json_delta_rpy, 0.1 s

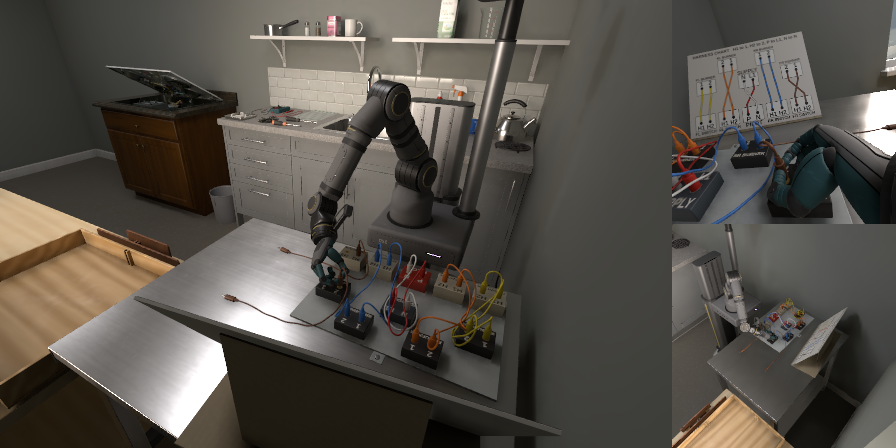R 500 -28 144, 21 80 -56, 97 -26 0, 2, tips 14 28 90, 15 48 92, 5 36 58. Base. Camera 1027 227 621, -78 -40 -49, -47 89 1

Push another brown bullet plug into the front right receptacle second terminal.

{"arm": {"grip": 0.00}}
